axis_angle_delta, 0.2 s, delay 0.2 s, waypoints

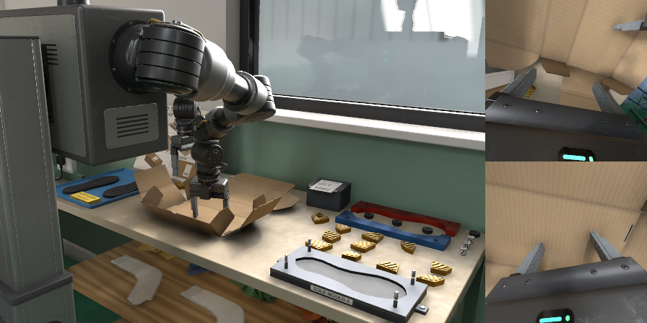R 491 66 816, 13 6 -99, 44 -90 0, 89. L 559 244 916, -3 -3 -100, -99 -14 4, 108. Base. Camera -444 -859 1346, 73 63 -26, 65 -76 1

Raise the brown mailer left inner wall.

right position: 0.0 0.0 -0.8; rotation: 0.67 0.59 -0.44 0.5; gripper: 8.9
left position: -0.4 0.2 -4.1; rotation: 0.31 -0.26 -0.91 1.8
base: 0.0 0.0 0.0
